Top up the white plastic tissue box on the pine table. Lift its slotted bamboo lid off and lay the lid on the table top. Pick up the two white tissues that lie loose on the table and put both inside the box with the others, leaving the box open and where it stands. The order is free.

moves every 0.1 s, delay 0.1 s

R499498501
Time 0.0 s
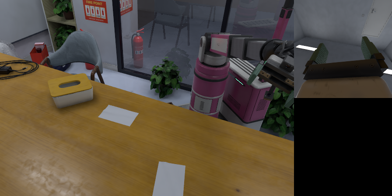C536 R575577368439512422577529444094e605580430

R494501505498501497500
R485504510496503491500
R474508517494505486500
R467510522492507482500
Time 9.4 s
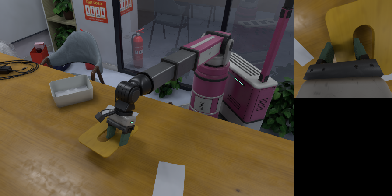C536 R470659401476590464420503560056e497618438

R531512463
R522518475500498499500
R512523487
R504521496
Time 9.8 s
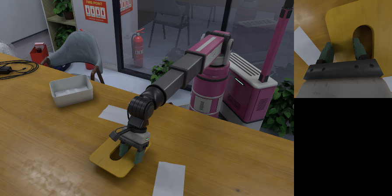C536 R483665385478590463417503556056e506623425

R500515500500500500516
R499507502
hold
hold
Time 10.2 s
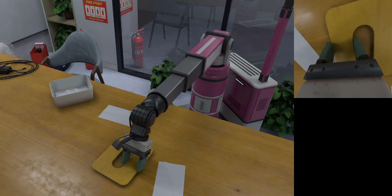C536 R484671384478590462417503555056e507629424

hold
R496503503
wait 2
R496494503
R497484503
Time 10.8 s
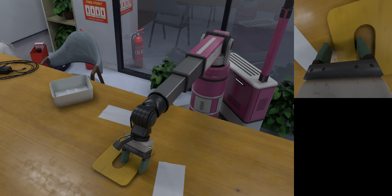C536 R485671383479590462417503555071e508629423

R503470499499498500497
R509463495499496501489
R520464488499493501500
R531471481499491501493
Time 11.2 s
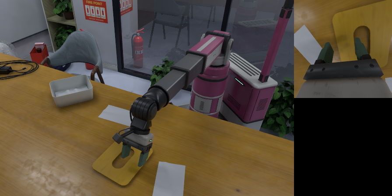C536 R486661383479590461415503553061e509620423

R539480476499491502500
R540490475499491502496
R539500477499491501500
R534507480499492501500
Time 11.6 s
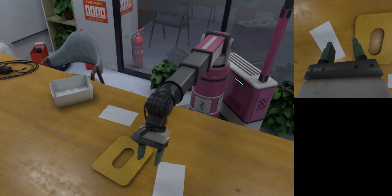C536 R501653373482589458409501542050e521613416

R525510485500494501500
R516510490500496500500
R507505496
R502501500499499500500
